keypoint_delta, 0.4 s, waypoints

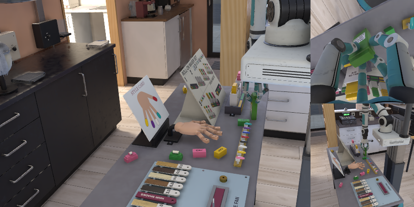R 424 618 1421, 0 100 0, -99 0 14, 25, tips 0 -21 147, 34 -11 147, 12 16 147, -12 17 147, -33 -11 147. Base. Camera 725, -3 40 92, 100 6 0

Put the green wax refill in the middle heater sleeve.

R499495500481499502520499497t500511494i482506493m489485490r509487491l516505494 B500500500
